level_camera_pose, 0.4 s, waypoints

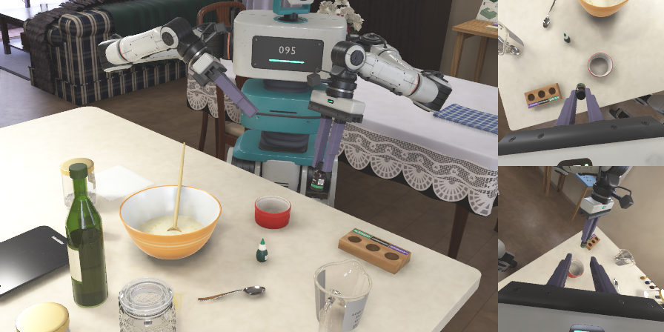R 23 490 1317, 72 62 -31, -12 -33 -94, 46. L 196 591 1240, -16 97 -20, -64 5 76, 21. Base. Camera 749, 2 44 90, 100 -4 0
R506623579572562469488467406046 L549648560484597480436505576021 B500500500

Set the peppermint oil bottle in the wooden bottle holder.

L557659555499600497406500535000
